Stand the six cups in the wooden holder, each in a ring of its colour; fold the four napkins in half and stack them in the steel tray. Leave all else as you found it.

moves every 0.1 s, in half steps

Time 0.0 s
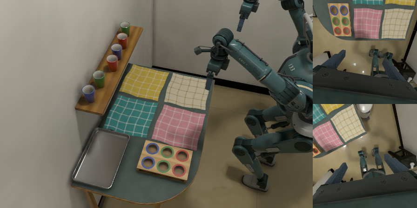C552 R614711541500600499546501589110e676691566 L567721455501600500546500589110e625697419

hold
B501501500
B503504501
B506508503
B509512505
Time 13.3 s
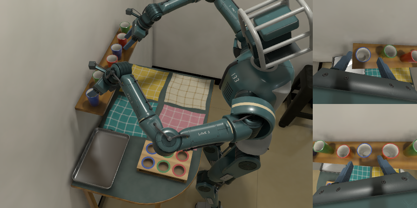C552 R469723519437578499499500600072e572672551 L443724445443577528545501589074e515706370

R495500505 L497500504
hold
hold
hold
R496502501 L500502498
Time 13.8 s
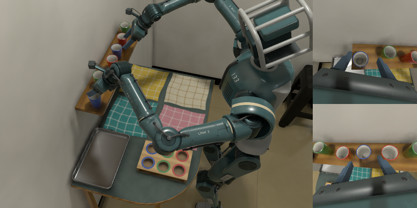C552 R469723520436577500499500600072e572673551 L443724445442577528545501589074e515706371

R492504500500500500497 L499506496
R488508498 L495510493
R484512497 L494512491
R482512498 L494514491
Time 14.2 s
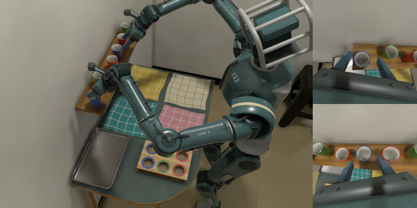C552 R466725519436577500499500600069e570674550 L442725444442577529545500589074e515707369

R482514498 L495516493
R484516499 L495518497
R484518499e486506489 L496520501
R480520500e484506487 L495524503
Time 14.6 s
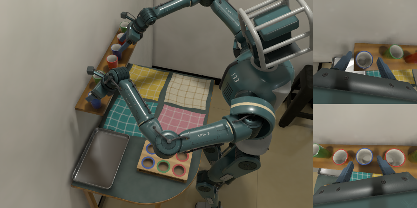C552 R462729519436577499499500600069e566676548 L441729443442577528545500589074e515709369

R480522500 L495528503
R479526502 L495530503
R480526500 L495528503
R482522500 L495526503
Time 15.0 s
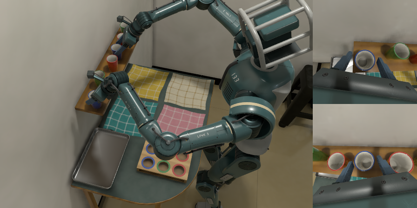C552 R458734519436577499499500600069e562679546 L440736444442577528545501589074e515712369

R485518501 L495522503
R490514500 L496516501
R494510501 L498510500
L500506500
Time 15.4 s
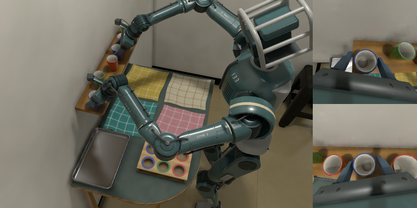C552 R455737519436577499499500600069e560682545 L439739444442577529545500589074e515714369

hold
R500500500
R500500500500500500496 L500498500500500500496
hold
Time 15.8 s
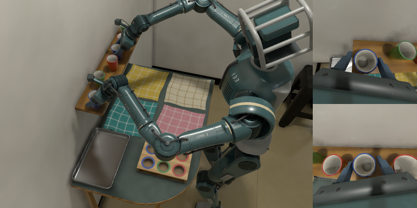C552 R455737519436577500499500600069e560682545 L439740444442577528545501589070e515714369

L500500500500500500496
L500500500
L500500500500500500496
hold
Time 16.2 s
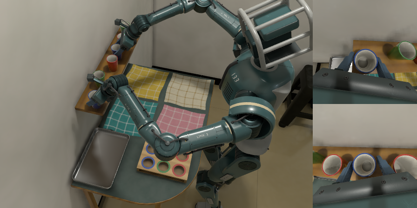C552 R455737519436577499499500600065e560682545 L439739444442577528545501589062e515714369

R500500500500500500496 L500500500500500500496
hold
R500500500500500500496 L500500500500500500496
hold
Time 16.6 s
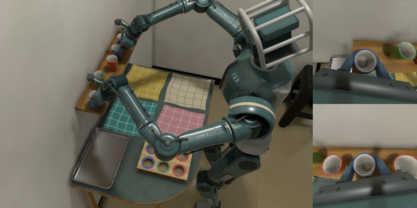C552 R455737519436577499499500600057e560682545 L439739444442577529545500589054e515714369

R500500500500500500496 L500500500500500500496
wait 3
R500494500500500500496 L500494500
R502486500 L502488500
R504478499 L504482499
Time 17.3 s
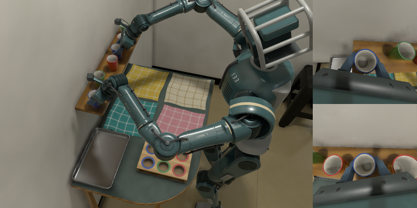C552 R455736519436577500499500600055e560682545 L439738444442577528545500589054e515713369

R507474497 L507480497
R507476497 L509482498
R511482498 L511486498
R520490494 L520492494
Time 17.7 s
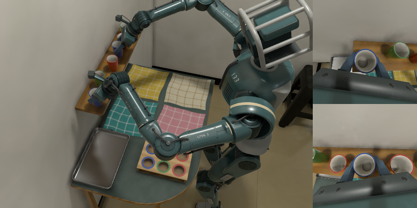C552 R457731519436577499499500600055e562679546 L441735444442577528545501589054e515712369

R530496492e521476508 L531496490
R548500487 L544498483
R561500484 L555500479e518500455
R567500481e538488533 L564500477e520498451
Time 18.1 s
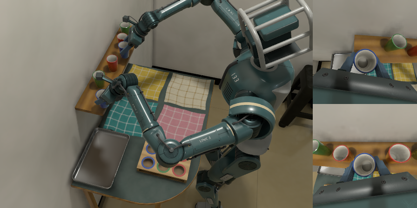C552 R467731516436577500499500600055e568674549 L450734440442576529545501589054e518712361

R570498480e538496534 L568500476e522500452
R563500483 L564502477e521500457
R555500483 L556502477
R546504485 L548504477500502498500
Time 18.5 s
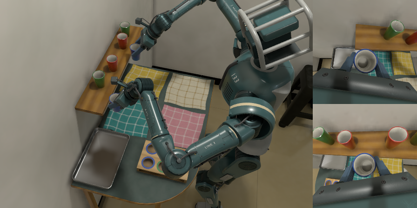C552 R481731512436577500499500600055e576673555 L464735435442576528545501589054e523712352

R538506483500498500500 L541510478
R535514479500496500500e511492506 L539520478500506500500
R534520476500494500500e507492504 L538528475500510500500
R533526470500492500500 L536538473500512500500
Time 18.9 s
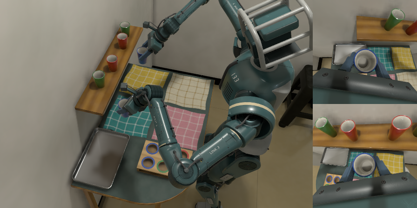C552 R489734508435576498497500600055e579671557 L473738430444576531549500587054e529714344

R532534466500492498500 L537546471500514500500
R528540463500490498500 L537552471500516500500
R527542461500488500500 L535558471500518500500
R527546459500488500500 L533562470498518500500
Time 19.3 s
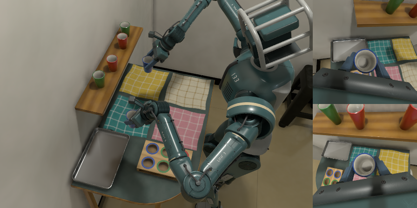C552 R495742500436577493489500599055e577673557 L481750424448576538559500581054e538717333

R525550456500488500500 L533564470498518500500
R524552452498486500500e472520488 L531568470500518500500
R522554452498486500500e470522488 L529570471500518500500
R522556452500486500500e466530487 L526568473500518500500
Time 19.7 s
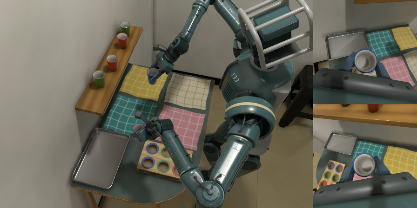C552 R501754490437577487480500598055e571678555 L488765417453576545569500572054e549717326

R520558451500486500500e464538486 L526568475500518500500
R518558453500486500500e464540484 L523568476498516498500
R518558453500486500500e465542482 L521566478498514498500
R518556455500484500500e466544479 L518562481500512500500
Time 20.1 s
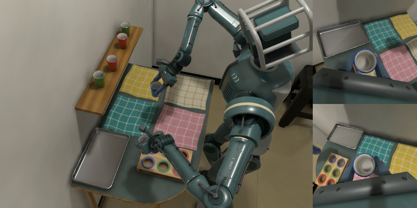C552 R505767480439577480469500595055e563687551 L493779412460577550578500563054e554718323

R515554456500486500500e468546479 L513558484500510500500
R513554456500486500500e470546479 L512552490500508500500
R513552458500486500500e472544476 L509546494
R512548462500488500500 L507542495500502500500
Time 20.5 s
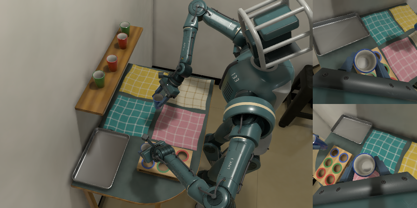C552 R508779470441577474459500591055e556697546 L496791410463577552581500558054e555719323

R511544466500490500500 L505540497
R510538469500490500500 L504538499
R508534473500490500500 L504538499
R507528477498492500500 L502534498
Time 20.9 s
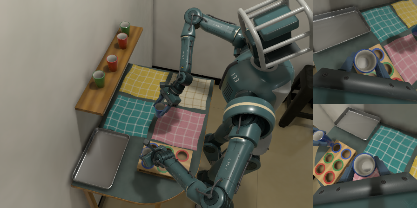C552 R510788463444577470452500588055e553705542 L497800409463577553582500558054e554723324

R504522482498494500500 L502530500
R502514488500496500500 L502522500
R504510493e494506489 L500514498
R501504496e495496493 L500506500
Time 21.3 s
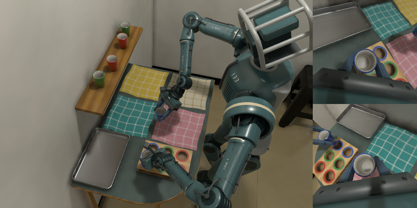C552 R511792460445577468449500586055e551708540 L497805409463577553582500558054e553725325

Re498496498
hold
hold
L502502500
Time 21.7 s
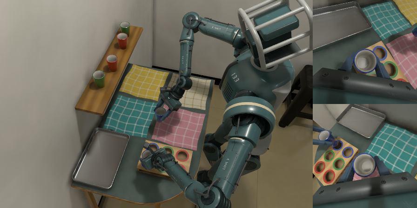C552 R511792460445577468449500586055e551708540 L498805409463577553582500558054e553725325

L504504503
L503506505
L503510505
L502512502
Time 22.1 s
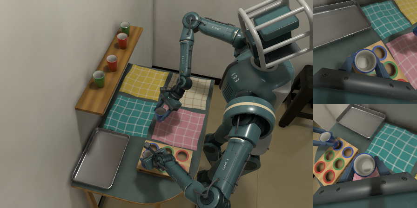C552 R511792460445577468449500586055e551708540 L498807410463577553582500558054e552726326

L502514500
L500518500
L500520500
L500520500
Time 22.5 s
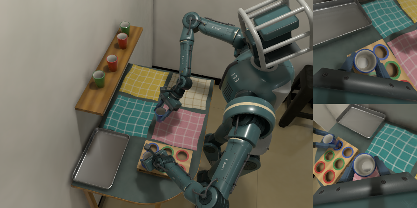C552 R511792460445577468449500586055e551708540 L498811410463577553582500558054e552728327

L500520500
L500518500
L500516500
L500512500
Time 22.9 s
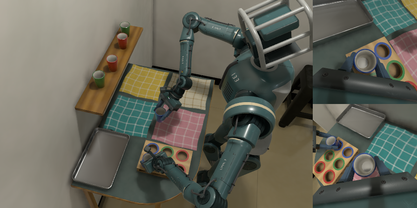C552 R511792460445577468449500586055e551708540 L498815410463577553582500558054e551731328

L500508498
L500504498
L500502500500500500513
hold
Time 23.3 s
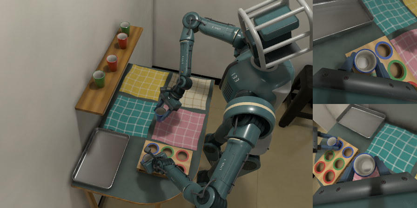C552 R511792460445577468449500586055e551708540 L498816410463577553582500558057e551731328

hold
hold
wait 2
L502494498
L503486496500500500503
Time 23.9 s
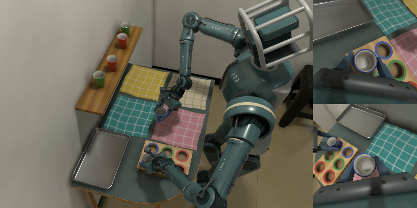C552 R511792460445577468449500586055e551708540 L498816410463577553582500558067e551731328

L504474493
L506466491
L506460491
L506454491
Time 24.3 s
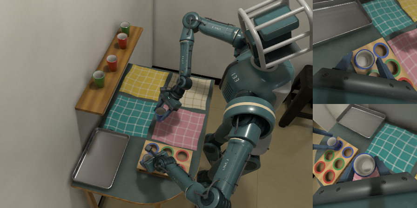C552 R511792460445577468449500586055e551708540 L499809408463577553582500558070e553726325

L506452493
L503452496
L500448502
L497446505500498500500
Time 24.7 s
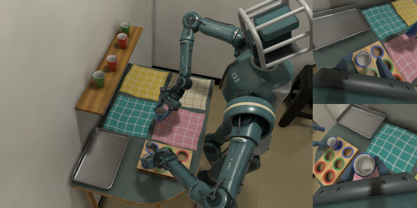C552 R511792460445577468449500586055e551708540 L500798408463577553582500558070e556720322

R499500496 L492440511500496500500
R496502489 L488432516500494500503
R494504478 L486426519500492500500
R492504470 L483424523500492500500
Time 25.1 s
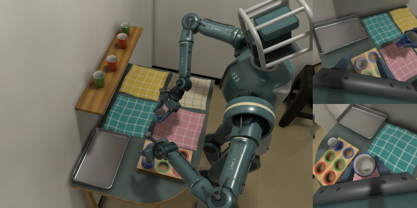C552 R510792457445577468449500586055e550709537 L498783411461577551579500561073e557717322

R489504463 L480420528500490500500
R486506458 L477418532500490500500
R485508454e481508455 L474420535500490500500e463498519
R484508450e482508449 L472420537502488500500e456494525
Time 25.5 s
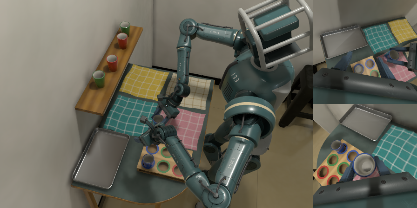C552 R507794448445577468450500586055e546711529 L493766417457577547574500567073e551717325

R484508448e484512450 L471422539502488500500
R484508448e486510450 L471426541500488500500
R484510452 L469432541500490500500
R485510454 L469438541500490500500
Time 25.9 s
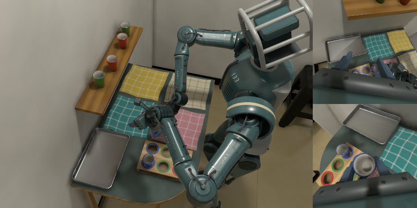C552 R504796437445577468450500586055e543714518 L486749426453577544568500573073e540716332

R488508459 L469444541500490500500
R489510465 L469452542500492500500
R491510474 L464460546502494500500
R494510480 L457464550502494500500
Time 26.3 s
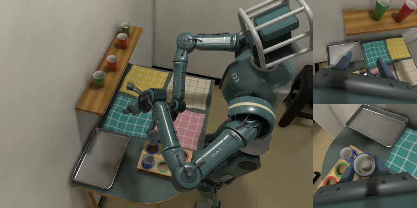C552 R501798429445577468450500586055e542717510 L479738435451577541563500577073e529714343

R497510487 L449466557500492500500
R497510493 L442466563500492502500
R499512496 L439468569500494502500
R499514496 L436470570500494500500
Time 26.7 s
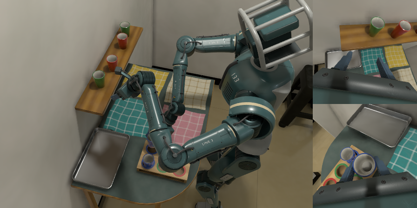C552 R501800427445577468450500586055e542719508 L466731449448577538559500581073e518712360

R501512496e500502492 L436472570500494500500e469476588
R501510496 L439476567500494502500e476476585
R498508498 L445478558502494502500e484476576
R500506498 L453484547e491484563
